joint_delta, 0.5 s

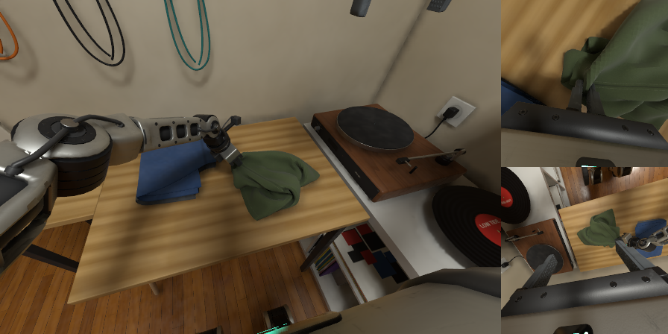R joints -16 136 42 93 -44 102 -148, 370 -283 1271, 0 0 -100, 0 100 0, 110. L joints 82 -8 -125 40 -53 40 -33, 566 -86 824, 16 -40 -90, -93 -37 0, 10. Torso joints 440. Base. Head -14 49. Camera 116 -19 1310, 64 -16 -75, -25 -97 0

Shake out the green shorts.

L572539489624486448582496
